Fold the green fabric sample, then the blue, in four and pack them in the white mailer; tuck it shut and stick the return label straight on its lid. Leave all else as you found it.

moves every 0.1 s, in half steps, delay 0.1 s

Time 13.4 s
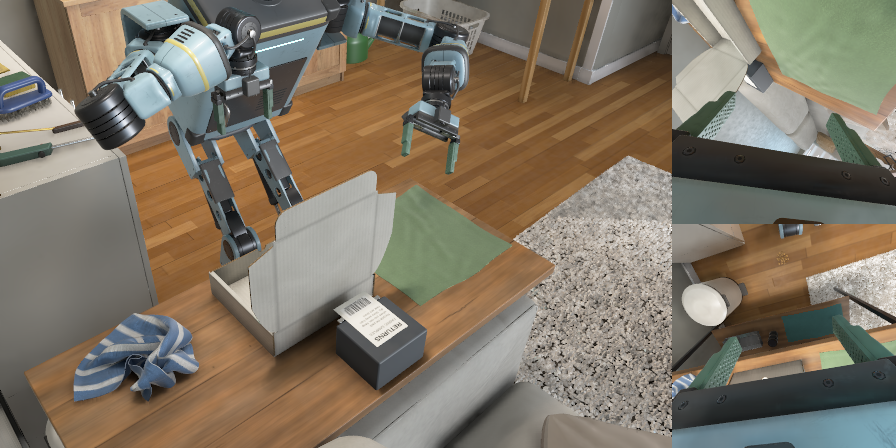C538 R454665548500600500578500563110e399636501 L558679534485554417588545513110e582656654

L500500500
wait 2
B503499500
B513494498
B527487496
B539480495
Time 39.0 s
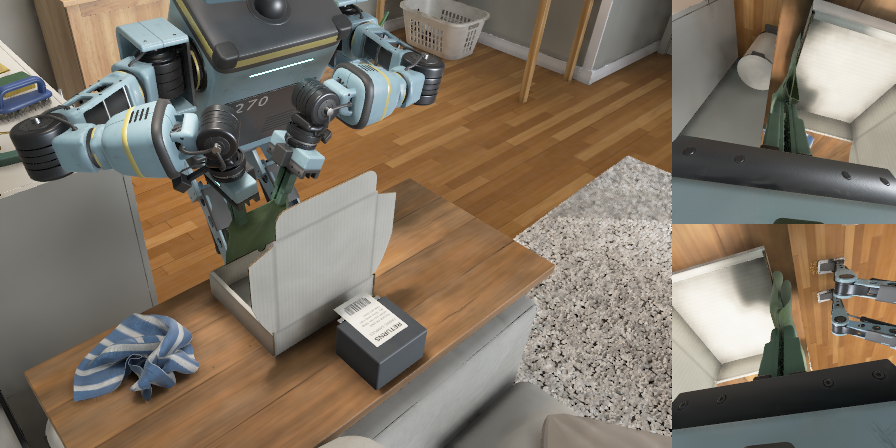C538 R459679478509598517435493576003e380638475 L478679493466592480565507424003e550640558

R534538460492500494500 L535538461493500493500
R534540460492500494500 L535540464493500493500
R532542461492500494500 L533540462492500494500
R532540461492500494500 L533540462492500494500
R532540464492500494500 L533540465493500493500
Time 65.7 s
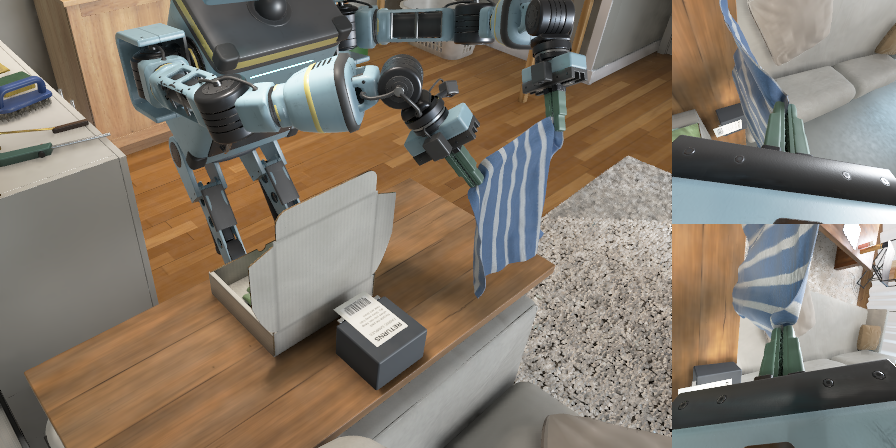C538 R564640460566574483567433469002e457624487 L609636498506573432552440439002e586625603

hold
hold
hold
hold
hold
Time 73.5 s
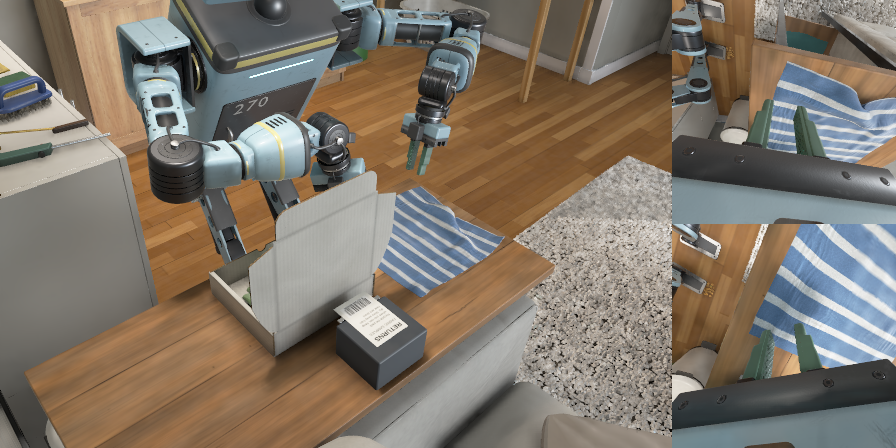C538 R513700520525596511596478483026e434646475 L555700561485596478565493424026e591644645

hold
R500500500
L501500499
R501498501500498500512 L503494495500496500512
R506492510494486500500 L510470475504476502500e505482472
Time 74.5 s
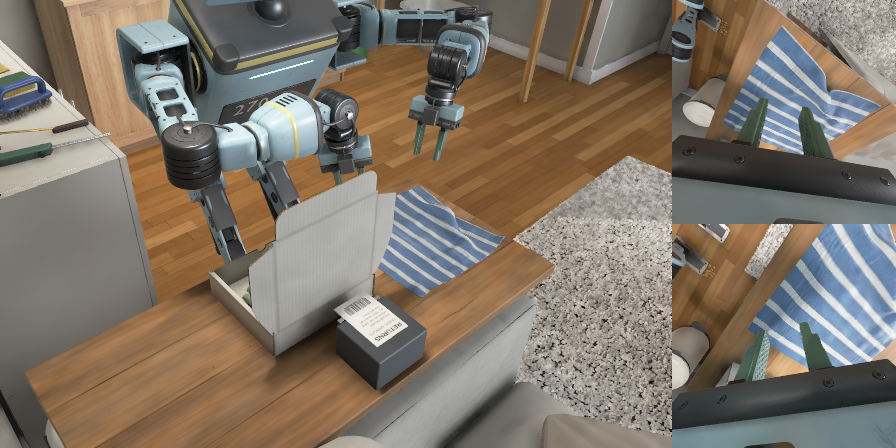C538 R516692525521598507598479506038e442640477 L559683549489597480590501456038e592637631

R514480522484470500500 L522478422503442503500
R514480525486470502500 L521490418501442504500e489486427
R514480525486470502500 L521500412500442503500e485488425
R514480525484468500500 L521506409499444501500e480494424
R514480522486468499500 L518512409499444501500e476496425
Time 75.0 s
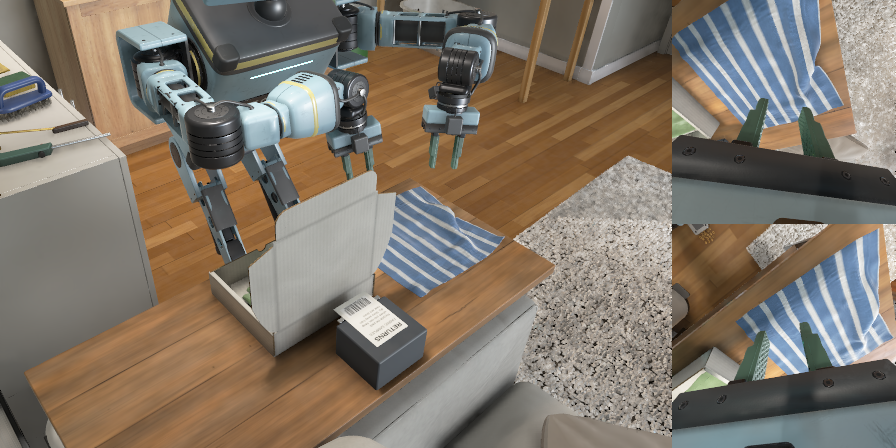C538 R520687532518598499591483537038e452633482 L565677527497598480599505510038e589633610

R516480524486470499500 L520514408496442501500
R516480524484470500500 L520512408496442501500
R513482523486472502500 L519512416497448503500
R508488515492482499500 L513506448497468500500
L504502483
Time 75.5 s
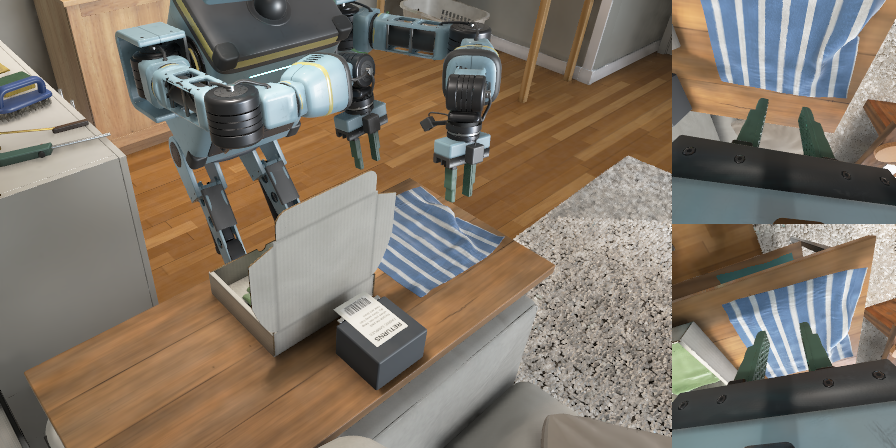C538 R524681538519598490577491564038e460627489 L571680502505598479580508559038e581633589

hold
L501500501500500500500
hold
hold
R520538501493502501500 L508540488498500494500
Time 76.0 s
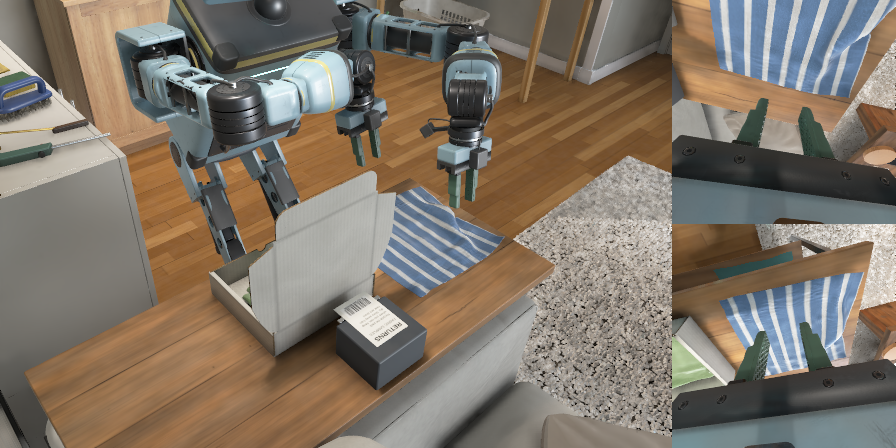C538 R524681539520597490575491566038e460626489 L571681500507598479577508563038e579633587

R540574502487502501500 L517578477497498487500
R545588503486502499500 L521592476497498484500e490534482
R538582501487502498500 L518580478497498487500e490530485
R525572502490502498500 L511570485496500490500e491532487
R517564501493502501500 L506564489498500494500e491530490
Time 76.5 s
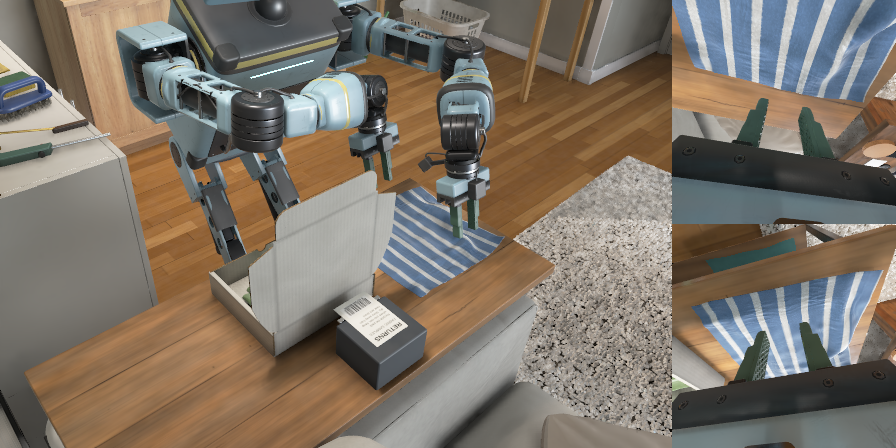C538 R533698539520596480576498565038e469634496 L575698495517596477577502564038e577640583

R510558502497500500500 L503558495
R504548502 L500548497499500499500
R500528500 L500528500
hold
R500500500
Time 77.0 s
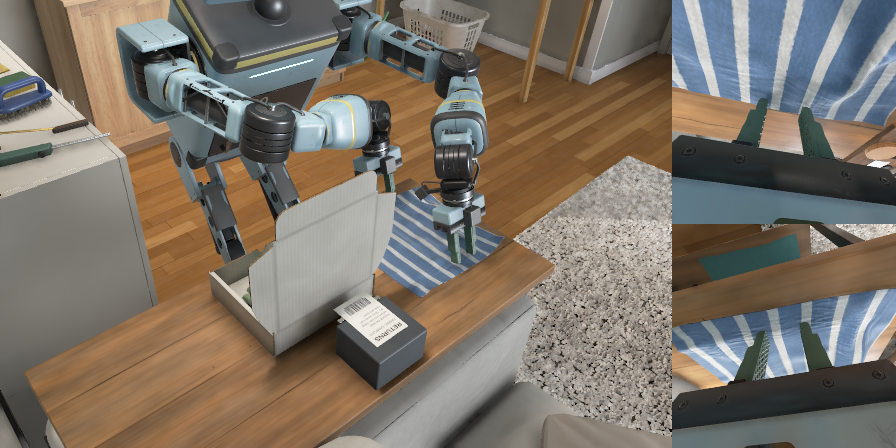C538 R535712539519595477576500564038e472642499 L576712493520595476577500564038e575647582

hold
L500502500
R501508499499502501500 L499510499
R500516497497502500500 L500518497
R501516499 L502518496
R501510499 L502512496
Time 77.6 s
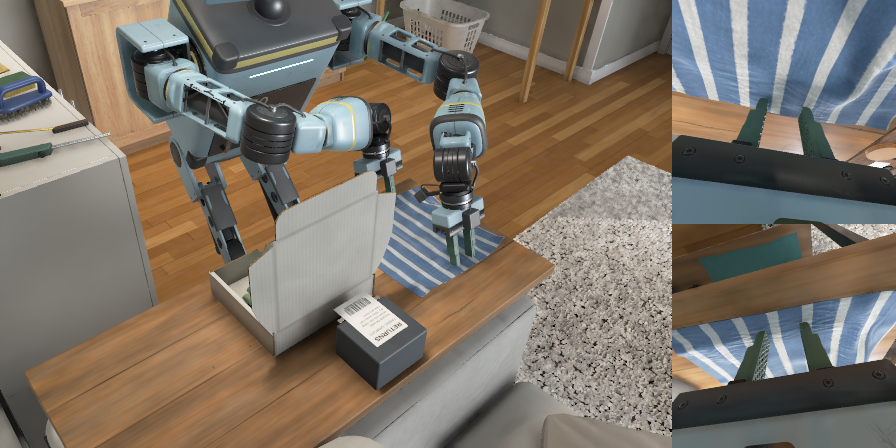C538 R535714538519595476577501564038e472644500 L576715493520595476577500564038e575649581

R501506499 L501508499
R501506499 L501508499503502500500
R501508499 L501510499
L500510500500500500500
hold
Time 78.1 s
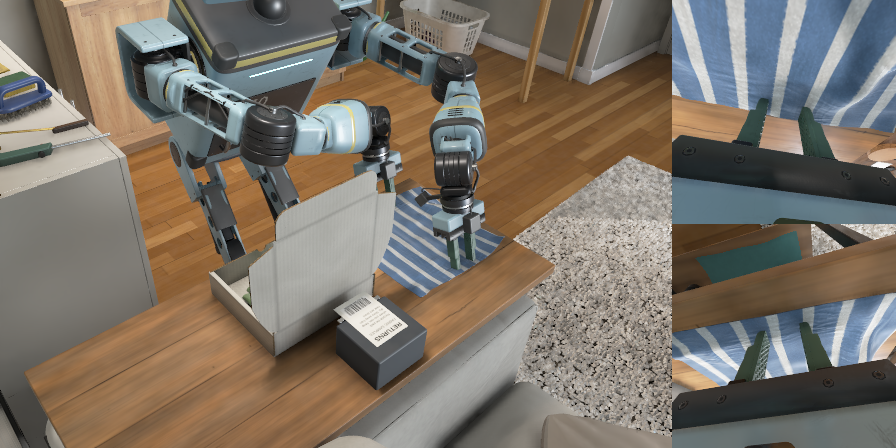C538 R535715538520595476577500564038e472644500 L576715493519595476577500563038e574649580

hold
hold
hold
R501508499500500500490 L500510500501500501490
R501508499501500501490 L500510500501500501490
R499508499501500501490 L501510501503500500490
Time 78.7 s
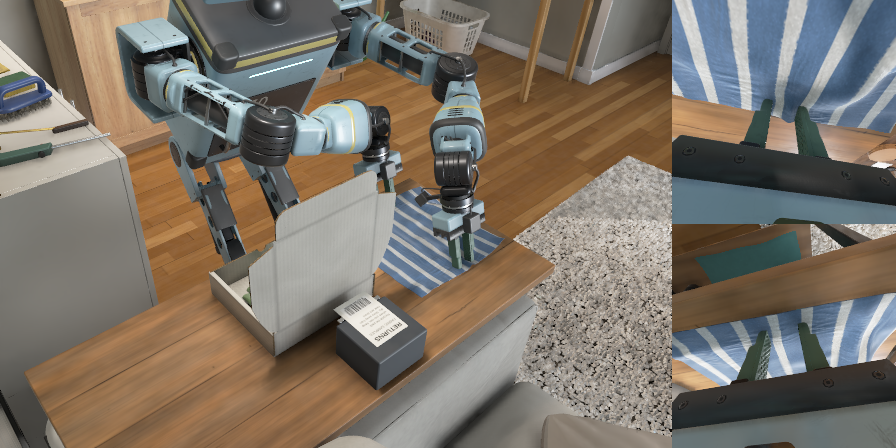C538 R536715538520595476577500564028e472644500 L576715493519595476577501564028e574650581

R499508499500500500490 L501510501503500500490
R499508499500500500490 L501510501500500500490
R499508499501500501491 L501510501500500500491
R500508500501500501493 L501510501501500501495
hold
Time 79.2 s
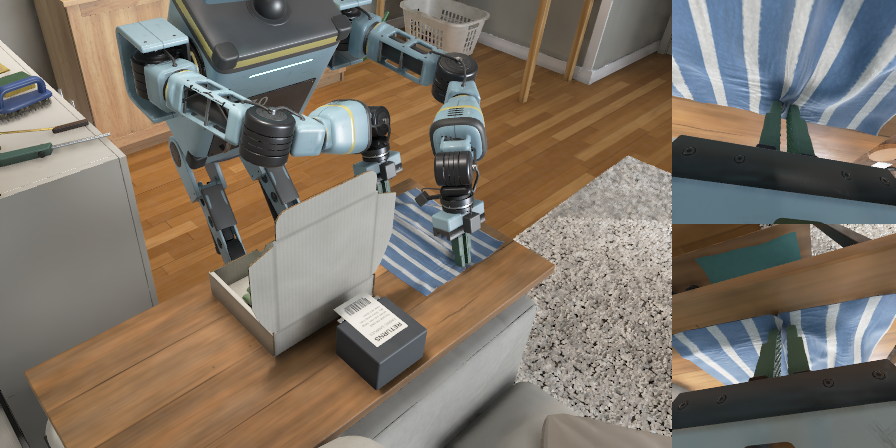C538 R535715538520595476577500564006e472644499 L576715493519595476577501563004e574650580

hold
hold
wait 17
R501486504 L498486504501500499500
R505462509 L499462508
R512440513504500496495 L508438512499498501500
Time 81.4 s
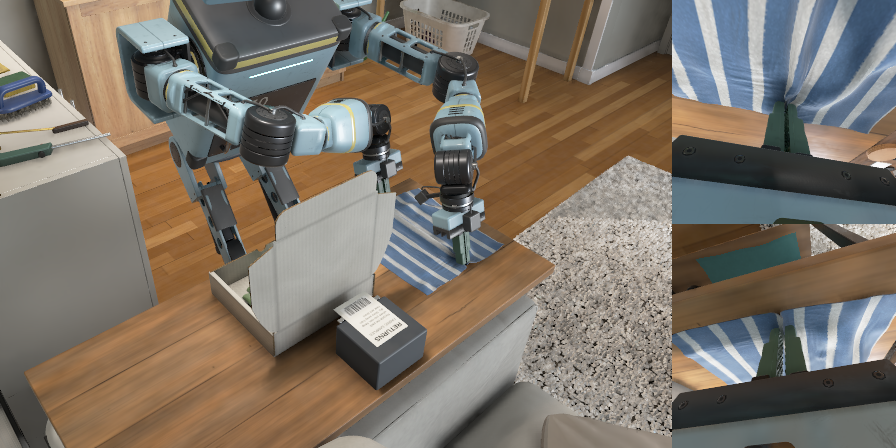C538 R536713539520595476577500564005e472644500 L576713493520595476577500563002e575649581

R516430521508500491500 L515428516497498503500
R521424521511500488500e496464496 L520424520497498505500
R524422521512500487500e497464497 L523424523497498505500
R526422523512500487500e497470497 L526424523497500505500e521460535
R527426524512498487500e497472500 L526426523497500505500
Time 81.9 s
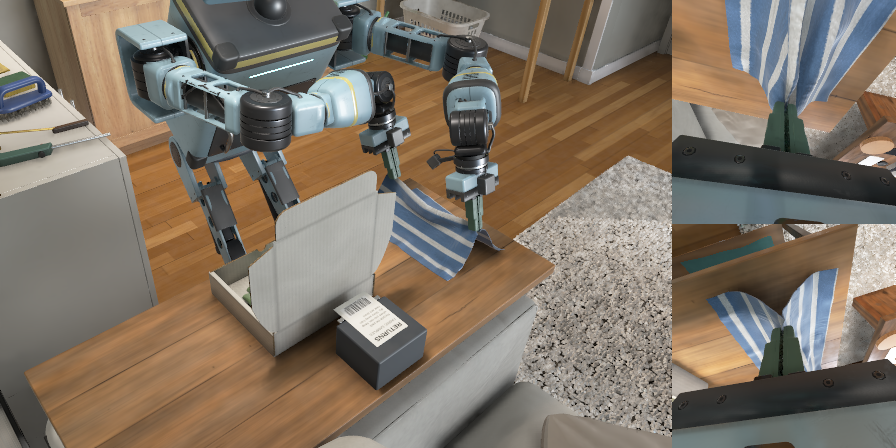C538 R541693544529594485576487563002e472635499 L581693498517595474576504565002e580641588

R531432526514498485500e500478503 L530430527497498505500
R535446533515500484500 L534446532495498507500
R543468542515500481500 L543468539495500507500
R551482548515500481500 L550482544493500507500
R551494548515500481500 L551498548494500508500
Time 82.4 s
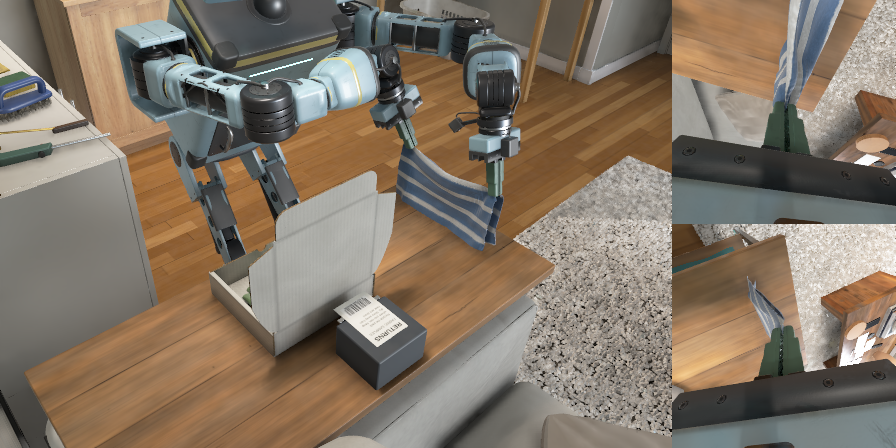C538 R551678553543590497572467561002e473632501 L591678507511595470576512565002e585633598

R548502545515500481500 L545504545495500507500
R533508535514500485500 L534508532496500504500
R517510519509500489500e501514501 L517510517497500503500
R497514500e494506490 L497516500
R480516483499500501500 L481518485
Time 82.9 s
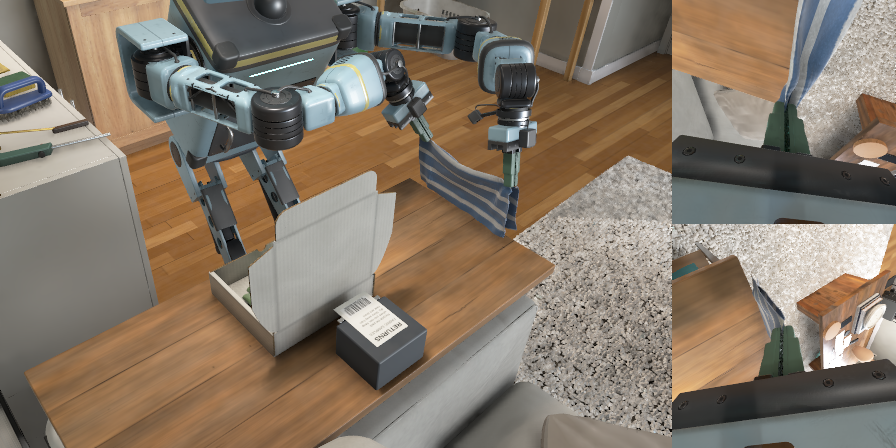C538 R560680562555583506567452556002e476638504 L599680516507594466575518564002e589637610

R464520468495500507500 L464520468503500497500
R453524459491500511500 L453522459504500496500e487498458
R448526453489500512500 L446526454504500496500e483498451
R448526453488500513500 L446524454503500495500
R447530456489500515500 L449530457503500495500
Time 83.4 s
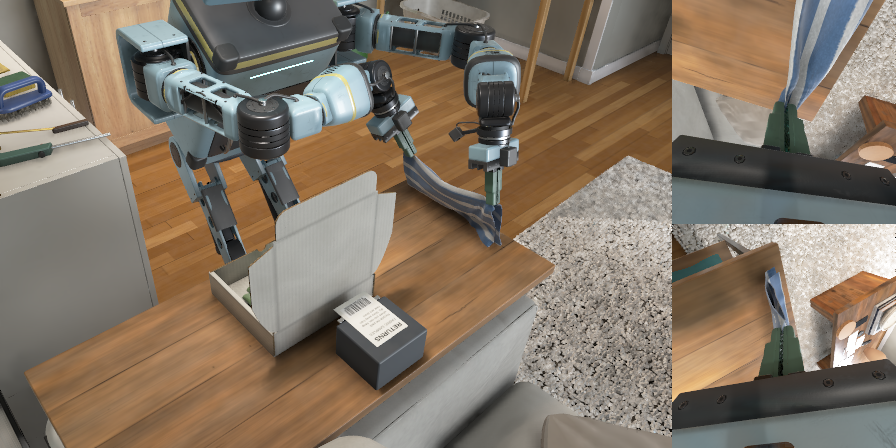C538 R547686551547588499571462560002e469638496 L587687505510594469575513564002e586638598

R450540459488500516500e479498479 L453540459503500495500
R456546462486500515500e484498485 L456546462503500495500
R460550464486500515500e488504489 L458550465504500496500
R460554464488500516500e491510490 L460554466506500495500
R460554464486498518500 L458552465505500493500
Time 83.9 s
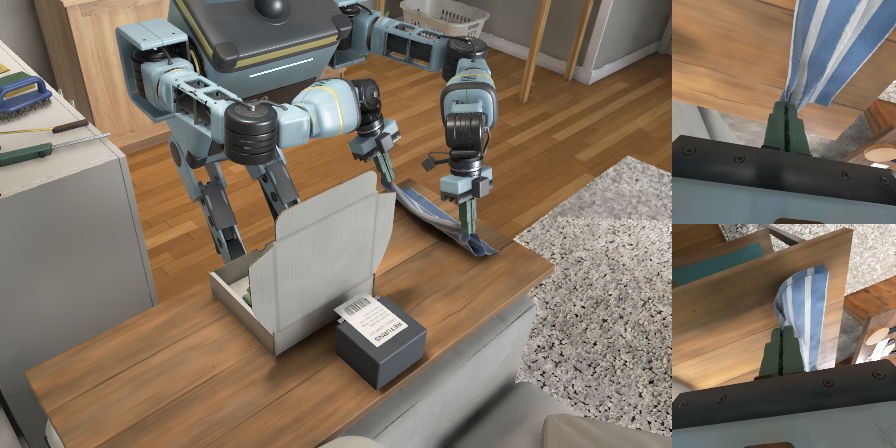C538 R535699541534593489575480563002e465639492 L574699494515595473576507565002e578643585

R458554465485500516500 L458554465505500493500
R460550466486500515520 L460548464503500495520e460516455
R461548468488500513500 L461548468503500495500e459516456
R465538470489500512500 L465536470503500495500e460514461
R470522476494500508500 L470522476
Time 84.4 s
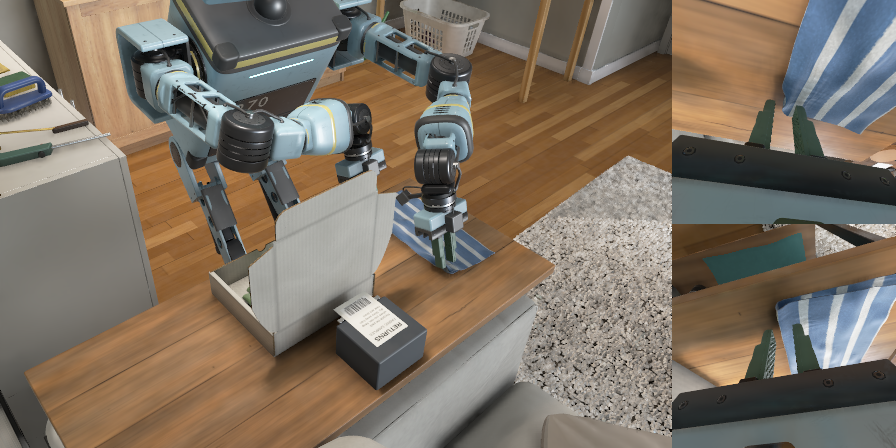C538 R524712532521595478576498565022e462642490 L563713485520595477576500565022e567648572

R476502479 L477502480
R480486483 L481486485
R484474485 L482474486
R487460488 L487460488
R491452490 L491452490
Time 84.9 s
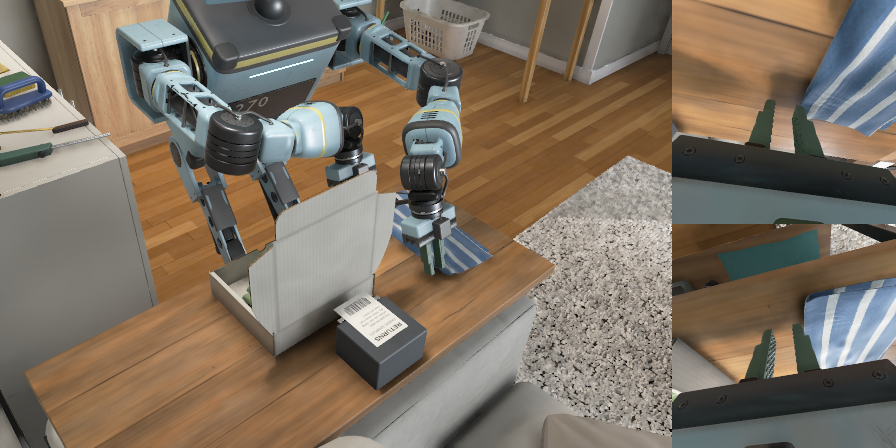C538 R519709527520595477576500565022e458640486 L558709481520595477576499565022e563648568

R495466494 L495466494
R499490499499500501500
hold
R500500500
R500494500 L504496504
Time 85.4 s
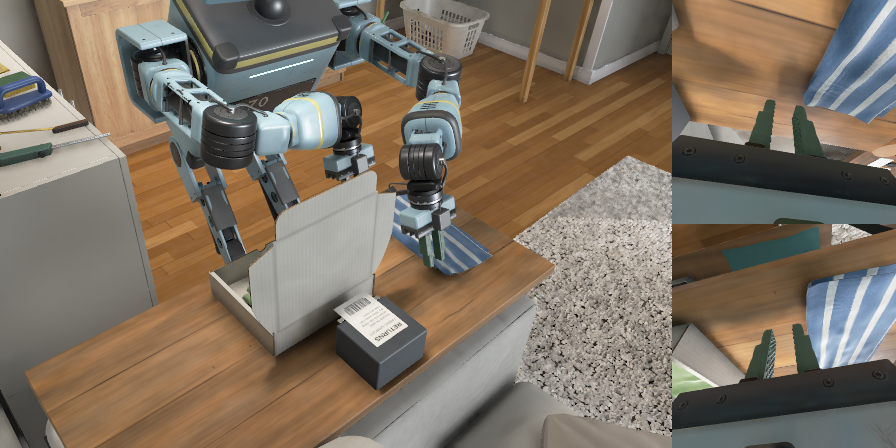C538 R518703526520595476576501565022e456636485 L558704480520595477576500565022e562645567

R501468499500498500500 L527480524
R506442495500490500530e492462497 L551462546500502500530e550474544
R515450490501474501500e486464494 L555458556501510501500e556470557
R525472483500458503500 L543464555501522501500
R531488478500448503500 L527474554503536500500
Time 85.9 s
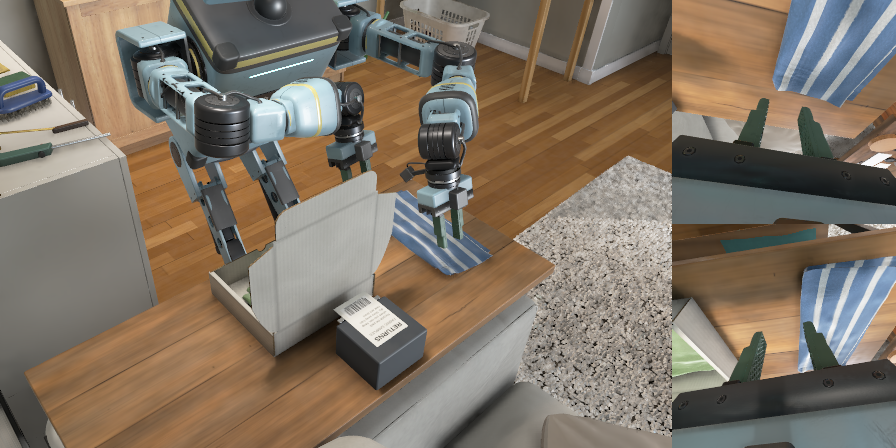C538 R521693524523595480563501578052e453630484 L568695491518595476581500558051e574639579

R534494478501444504500 L512484553503548500500
R534496478501442504500 L501490552504558502500
R533496476500442503500 L497494554504564502500
R531498478500440503500 L494496553504566502500e528496556
R531498478500440503500 L492496555504566502500
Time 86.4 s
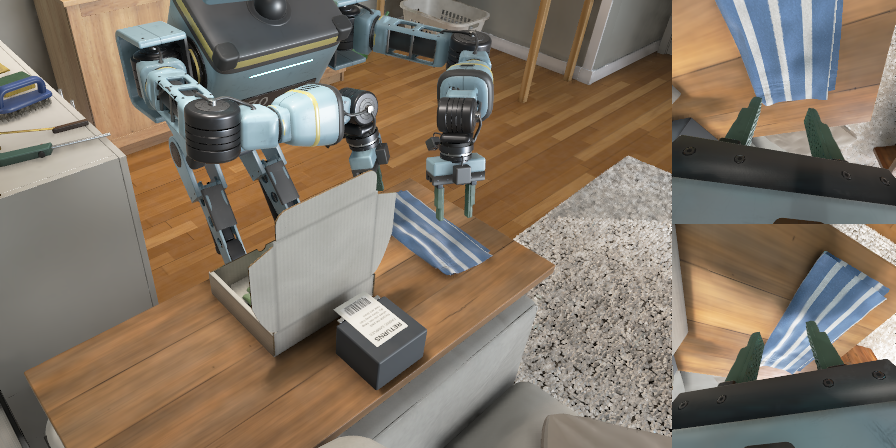C538 R530692518527596495513501599052e450632481 L569692506503596472600499507052e584639596

R531496478500440503500 L492494555503568500500
R531496478500440503500 L492496555504568499500
R531496478500440503500e516506509 L492496555506566500500
R531496478500442503500 L494494556504566502500
R528498478500442503500 L494494559504568502500
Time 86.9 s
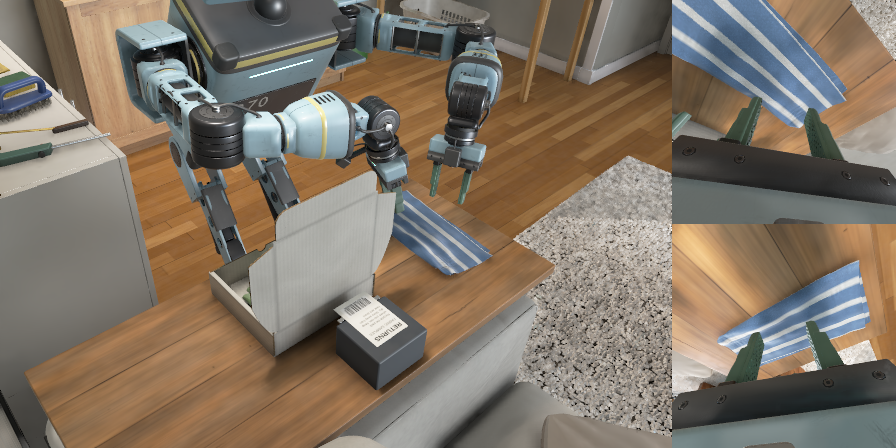C538 R538690512524597509463501593052e452634482 L567691520489597477588499452052e588639606

R525498480500444503500 L494494553504564502500
R516496485501466501500 L497496532501538501500e505494517
R506500495500488500500 L499500511500512500500
hold
hold
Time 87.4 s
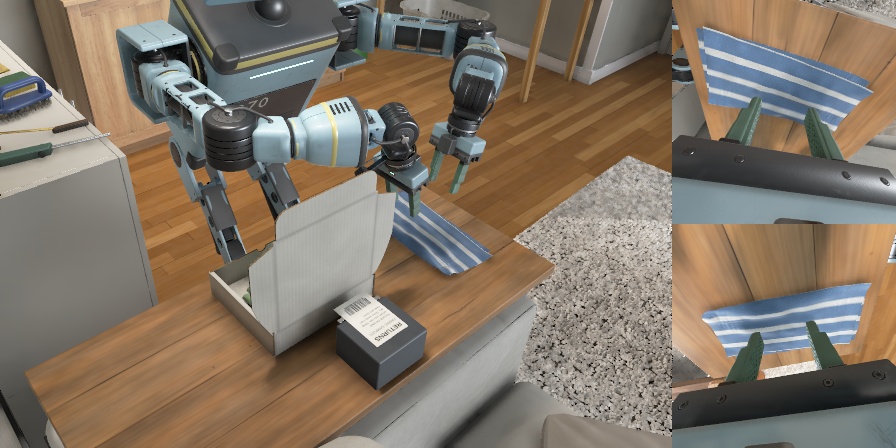C538 R542690508518597516435500576052e457637485 L566690529481597484565500424052e590639613

R518536514500508500500 L507538496501508499500
R533570525500514500500e533530525 L513576494501514499500
R530578524500510500500e530534524 L513582494501512501500
R519566515499506499500e517532517 L509566498
R507558507e509530510 L501554499500502500500
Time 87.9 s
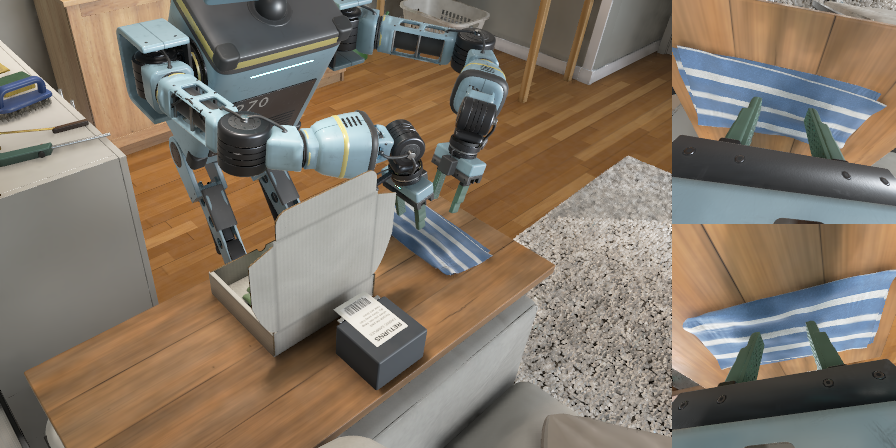C538 R548703512519597514441500581052e462642489 L568704528480597487559501419052e589645611

R501548501500502500500 L500546500
R500528500 L500528500
R500510500
hold
hold
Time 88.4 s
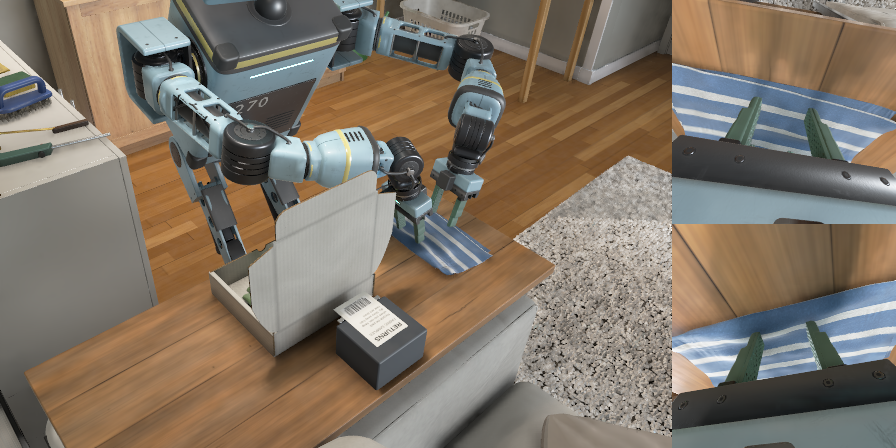C538 R548712513520597514442500582052e463648491 L569712528480597487558501419052e589649610

R500502500 L501502499
R501510501 L500510497497502500500
R501520501 L500518497
R501518501 L499518499
R503512500 L499512499
R501512501 L499510499499500499500
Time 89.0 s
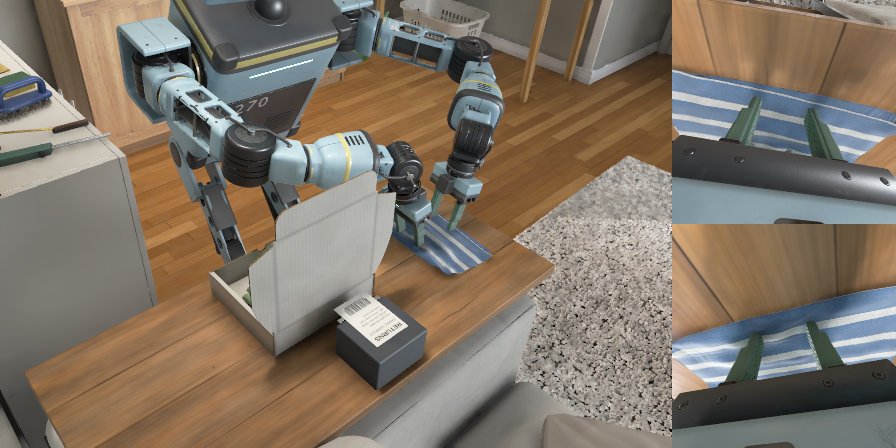C538 R549715513520597514442500582052e464650492 L568715528480597486558500418052e589651610

R501510501 L499512499
hold
hold
R500510500
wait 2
L500510500501500501500
R500510500501500501490 L500510500501500501490
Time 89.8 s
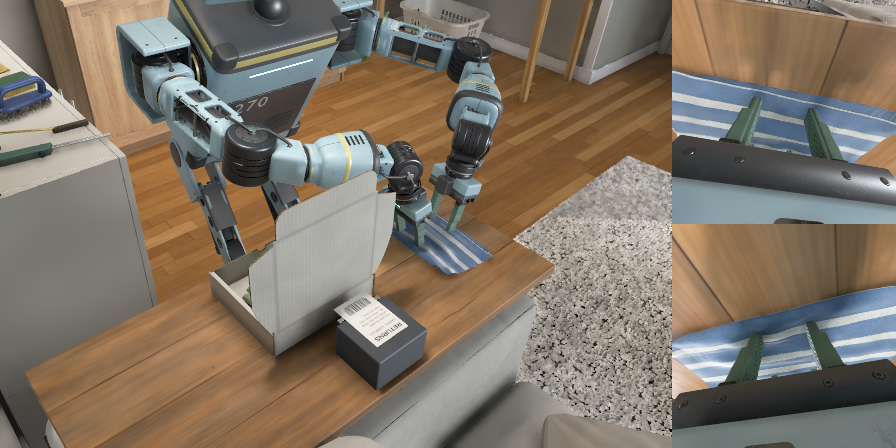C538 R549715513520597514442500581052e464650492 L568715527481597485558499418052e588651610

R500510500501500501490 L500512500501500501490
R500510500500500500490 L500512500500500500490
R500510500500500500490 L499512501500500500490
R499510499501500501490 L499512501501500501490
R499510499501500501490 L501512501503500500490
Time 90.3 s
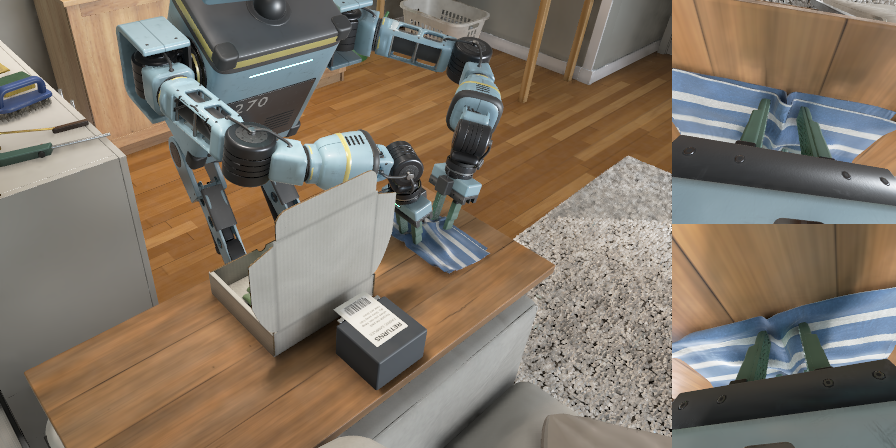C538 R549715513520597514442500581033e464650492 L568715527481597485557499418033e588651610

R499510499500500500490 L501512501503500500490
R499510499500500500490 L500512503501500501490
R499510499501502501490 L500512503500500500490
R500510500500502503493 L500512503500500500493
R500510500500500503493 L500512503503500500494
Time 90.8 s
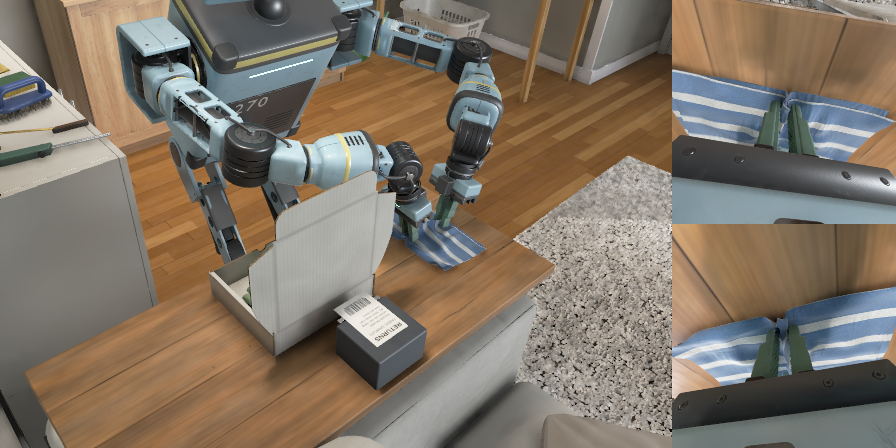C538 R549715513520597514442500581013e464650492 L568715527481597485557499418012e588651610

L501512501503500500495
hold
hold
hold
R497486500 L500488503
R494462500 L496462504501500501490
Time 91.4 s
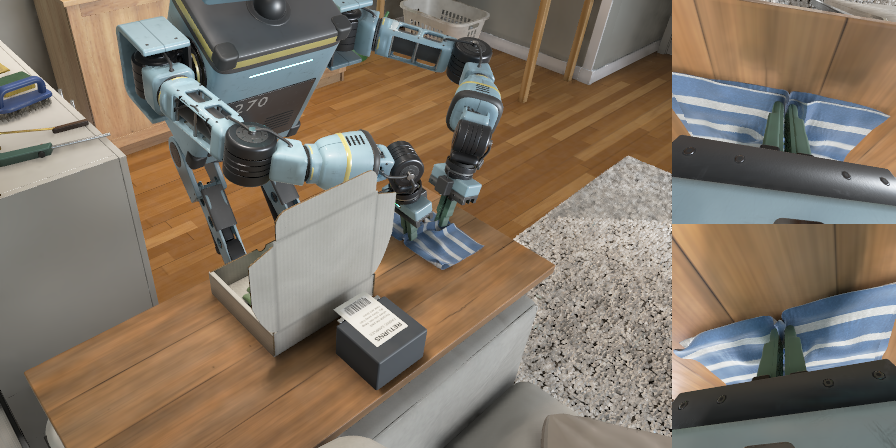C538 R549714513519597514442499581004e464649492 L568715527481597486557500418004e588651610

R486440502 L484438506497498503500
R471430507499496501500 L471430512497496505500
R461422510497496503500e476448476 L461424516495494507500e507468520
R455422513497496503500e472444477 L454420517495494507500e507466520
R451422514498494504500e471450480 L449418518497496508500e506468519
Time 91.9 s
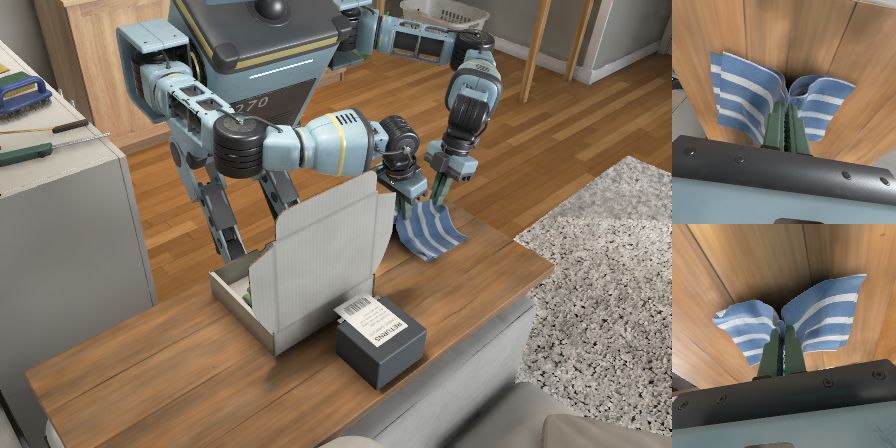C538 R542696515518597513440500580004e458638486 L561697530477596482560499420003e590643615

R450420513498494504500e470454481 L448418520495494510500
R447426510498496504500e468458483 L445424517495494510500
R443432508498496504500e467458484 L441430512497496508500
R435442499500496506500 L433442503498496507500
R425454491502496506500 L425454494501496507500
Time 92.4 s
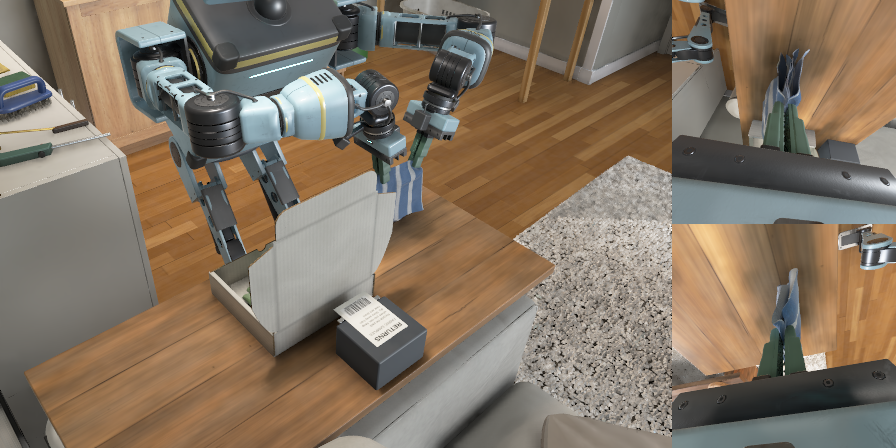C538 R529678519515598512437500578004e451628482 L547678534472593477563500423003e591637617

R419466484502498506500 L416464486502498506500
R411476478505500506500 L409474479504500504500
R404482473505500506500e413494471 L404482473505500506500e475480423
R400488468505500506500e405496474 L398488470505500506500e469480420
R399490467507500507500e404504479 L397490468505500506500e460486413
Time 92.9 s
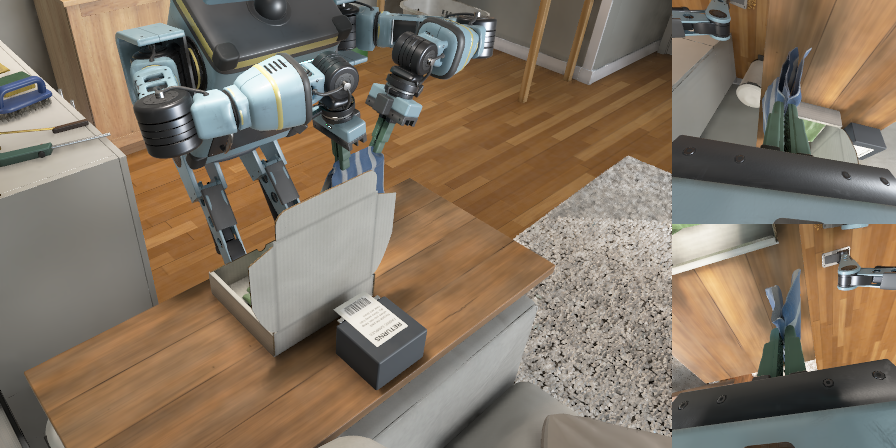C538 R505669515511598516436495576004e431624474 L524669530467592479565506424003e587632602

R399492467507500507500e399508485 L397492468507500505500e454484415
R401496467505500506500e403506493 L401494467507500505500
R407498467504500504500 L407498467504500504500
R417502467504500504500 L415504468503500503500
R424510466502498506500 L424512466503500503500
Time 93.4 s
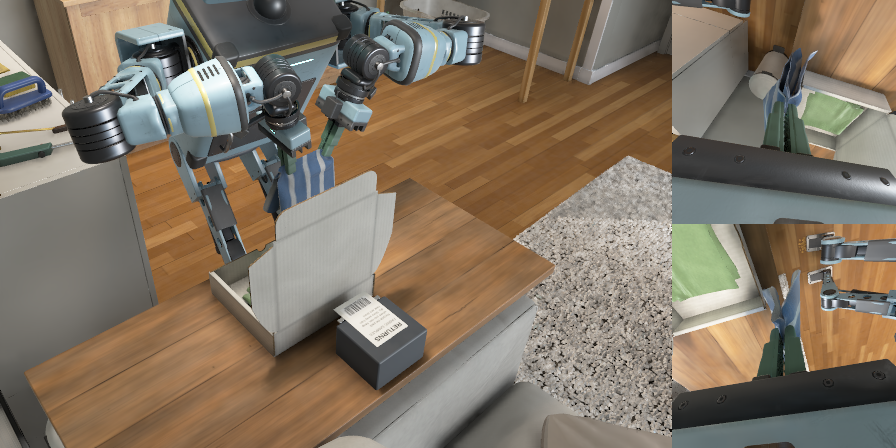C538 R478667506507598521436488576004e403626471 L497666522463591484564512424003e574627580

R433516463 L433518463
R440520462 L438522464
R443522463 L441524464
R443524463 L443526463e450506459
R443524463e436512522 L443526463e446504460
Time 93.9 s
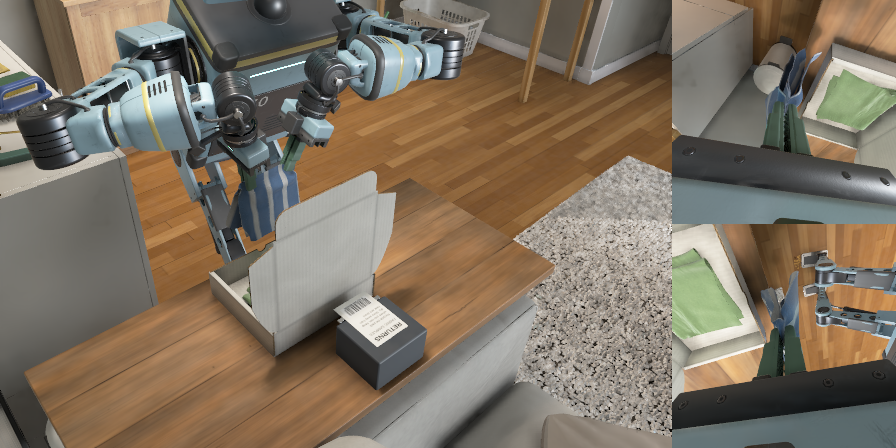C538 R458672496505597522436486575004e379633476 L476672511461591485564514424003e557629563

R448522466e442504525 L448524466e451508466
R469512480e468502515 L467514478
R489506494
hold
hold
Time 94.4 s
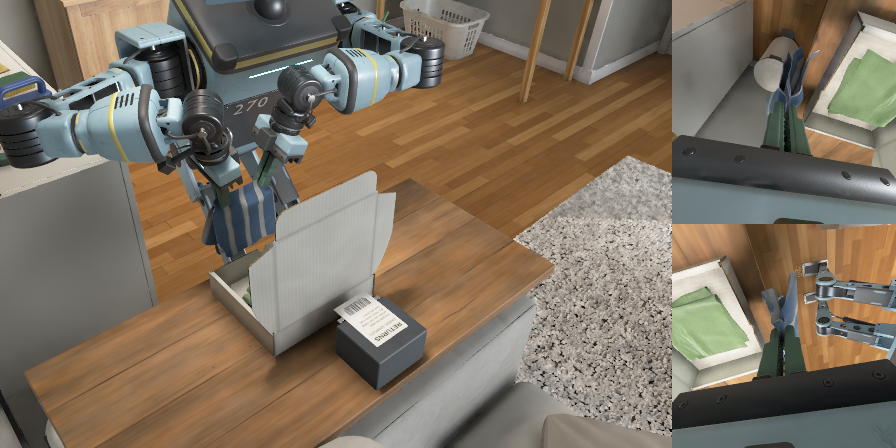C538 R449676490505597522436486575004e371634479 L467675506462591485564514424003e550630559

hold
hold
hold
hold
hold
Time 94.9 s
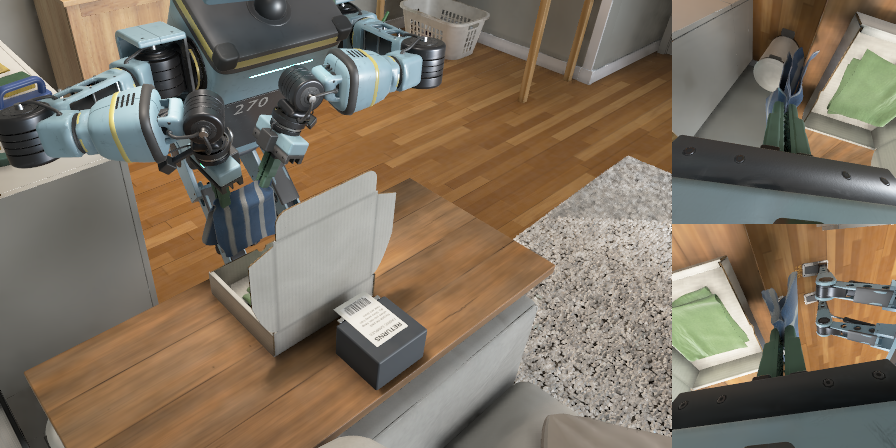C538 R449676490504597522436486575004e372634479 L468676506461591485564514424003e550631559

hold
hold
hold
hold
hold
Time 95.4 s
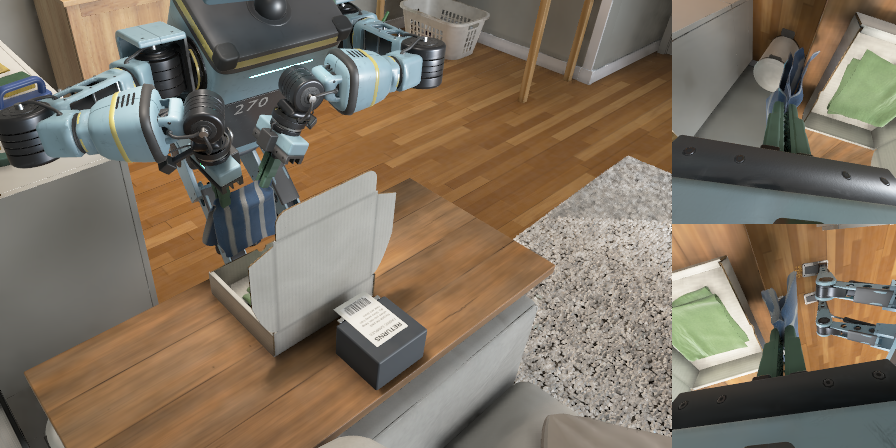C538 R449676490504598522436486575004e372634479 L468676506461591485564514424003e550631559

hold
hold
hold
R518504478499500499500 L518506478497500497500
R538508458495500497500 L538510458496498496500
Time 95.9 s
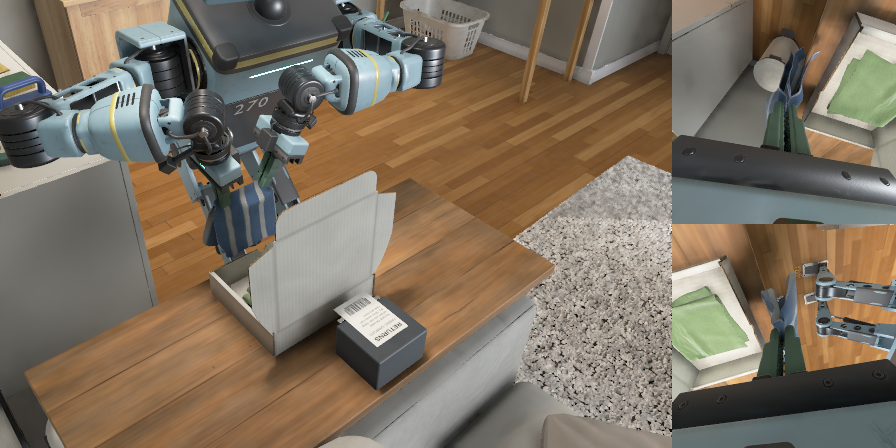C538 R449676490504598522436486575004e372634479 L468676506461591485564514424003e550631559

R545512452493502495500 L544514450496498496500
R542516454493502495500 L543516452493500495500
R538522456493500495500 L538520456492500494500
R538526458492500494500 L537526457492500494500e499506499
R536534460492500494500 L535534458492500494500
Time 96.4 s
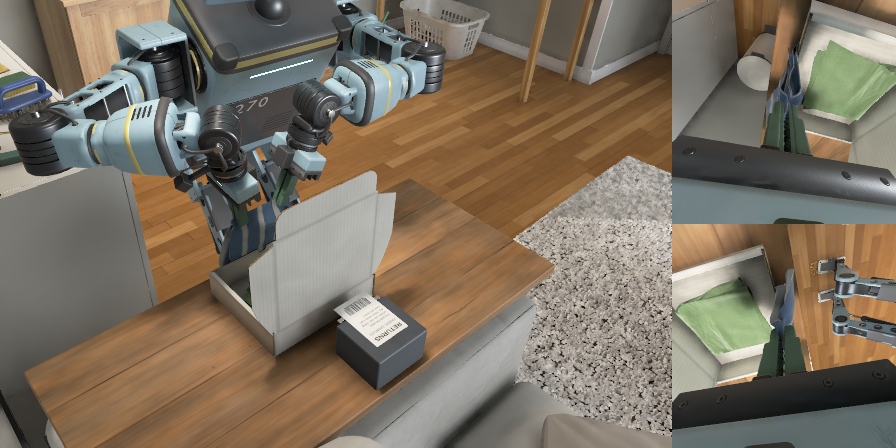C538 R461680477509598516436493576004e382636475 L479681492466592479565506424003e550634559

R534538460493500493500e519508494 L535536461493500493500
R533540462493500493500e519508494 L533538462493500493500
R532540464491500492500e522512494 L533540462492500494500
R532540464491500492500e517514495 L532540464492500494500
R532536464492500494500 L531536462492500494500
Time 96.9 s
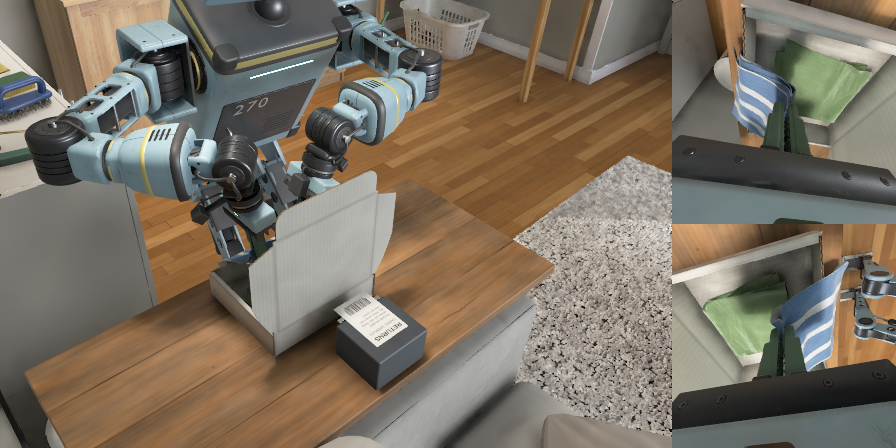C538 R469690467514598510436502577004e386639473 L488690482471592474565498424003e549638558

R529538466492500494500 L528538465492500494500
R529536466491500492500 L529536466491498492500
R527536468492500491500 L529534469491498492500
R527534468493500493500 L527534468492500494500
R527536468492500494500 L529534466492500494500
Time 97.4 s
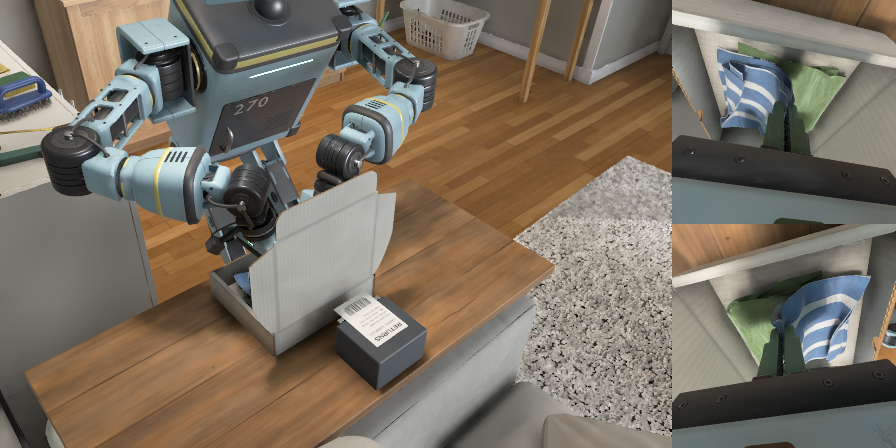C538 R478700457521598502436512576004e392643472 L496700473478592467564488424003e547643557

R529534469491500492500 L527534468491500492500
R527528470488500489500 L526528469488500489500
R526520472484500485516 L524520470482500486517e496500498
R521510473480500483500 L521510473480500483500
R518500478478500482500 L518500478478500482500
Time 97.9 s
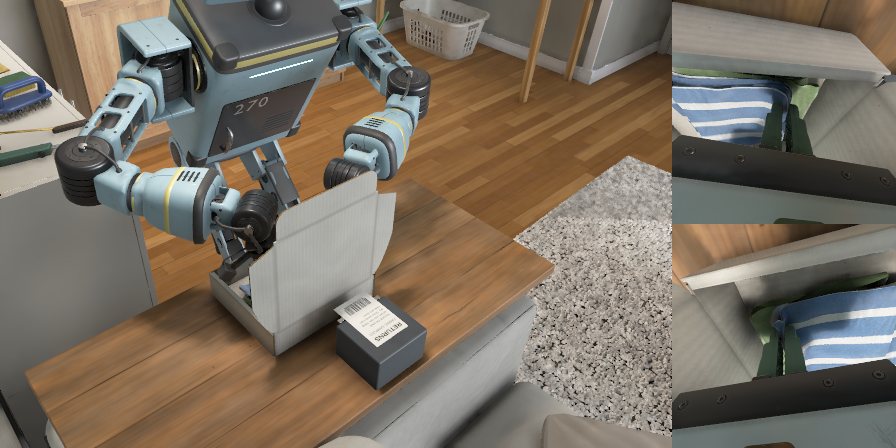C538 R485708449529595492438525574011e396648472 L503709464485589457563475426013e544647556

R511494488484500485500 L512494487482500486500
R506492495491500492500 L506490495491500492500
R501488499495500497500 L501488499496500496500
R500480500497500497500e492484499 L500482500497498497500
R497464503499500499503 L497466503
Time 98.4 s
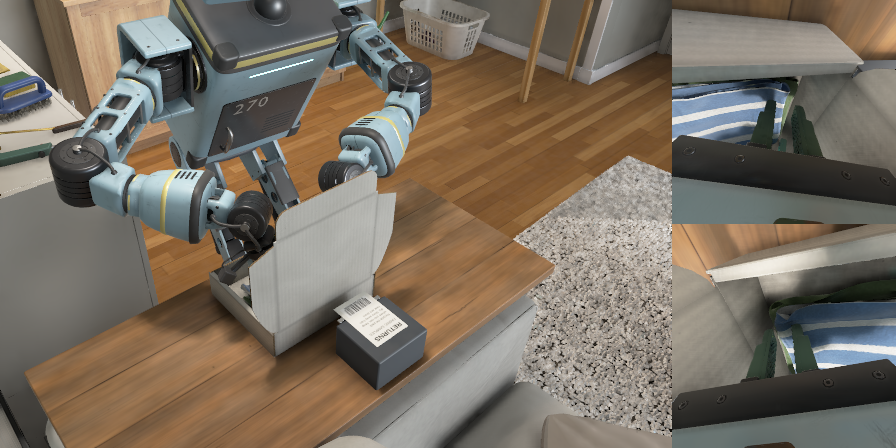C538 R488706445539590480441541570020e392647472 L506707461495584446559459430020e545644556

R496450504 L495448507501500501500
R495440507501500501500 L495440507e508462503
R495442507 L495444507e505460503
R496464504 L496466504
hold
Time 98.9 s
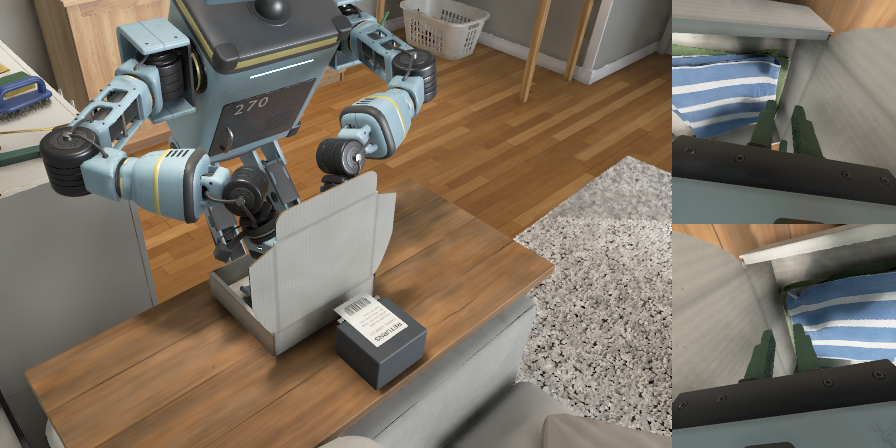C538 R487694447539590480441541570023e391642472 L505694462495584446559459431020e547637557

R500502500 L500500500
hold
L500500500
hold
R500496500e500508500 L499496499e500512500
